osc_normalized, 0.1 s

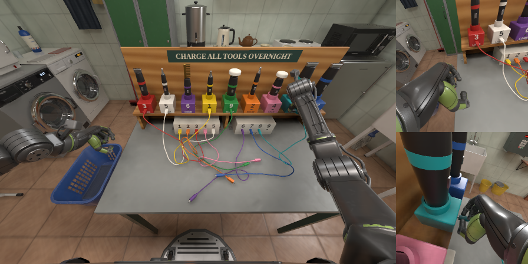R 633 -482 151, 41 -5 -91, -8 -100 2, 1, tips 14 35 106, 18 59 107, 7 43 69, -10 42 60, -21 40 55. L 431 333 146, 16 -44 -88, -96 -28 -3, 17, tips 17 -24 106, 17 -69 108, 7 -43 74, -10 -40 66, -21 -40 59. Base. Head 0 46. Camera 102 0 557, 70 0 -72, 0 -100 0

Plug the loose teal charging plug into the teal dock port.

[0.000, 0.000, 0.000, 0.000, 0.000, 0.000, 0.68, 0.006, -0.008, 0.001, 0.000, 0.000, 0.000, 0.000, -0.002, 0.007, 0.000, 0.000, 0.000, 0.000, 0.000, 0.000, 0.000, 0.000, 0.000, 0.000, 0.000, 0.000, 0.64, 0.000, 0.000, 0.000, 0.000, 0.000, 0.000, 0.000, 0.000, 0.000, 0.000, 0.000, 0.000, 0.000, 0.000, 0.000, 0.000, 0.000, 0.000, 0.000, 0.000]
